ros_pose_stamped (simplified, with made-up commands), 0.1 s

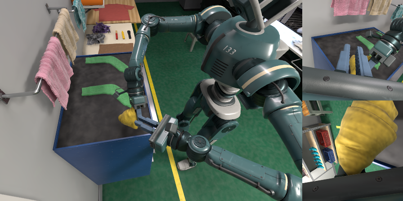R 469 140 1040, -3 64 -77, 14 -76 -63, 3. L 476 218 1172, 73 -66 -17, -67 -74 1, 13. Base. Camera 506 489 1639, -14 -60 -79, -98 18 4
right_pose: {position: {x: 0.4689, y: 0.1401, z: 1.0404}, orientation: {x: -0.938, y: -0.073, z: -0.008, w: 0.339}}
right_gripper: {position: 0.0029}
left_pose: {position: {x: 0.4760, y: 0.2180, z: 1.1719}, orientation: {x: 0.715, y: -0.271, z: 0.601, w: 0.233}}
left_gripper: {position: 0.0126}
base: {forward: 0.0000, left: 0.0000, turn_left: 0.000}

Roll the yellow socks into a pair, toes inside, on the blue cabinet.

right_pose: {position: {x: 0.4681, y: 0.1420, z: 1.0316}, orientation: {x: -0.937, y: -0.014, z: -0.005, w: 0.348}}
right_gripper: {position: 0.0040}
left_pose: {position: {x: 0.4760, y: 0.2182, z: 1.1717}, orientation: {x: 0.715, y: -0.271, z: 0.601, w: 0.233}}
base: {forward: -0.0001, left: -0.0002, turn_left: 0.000}
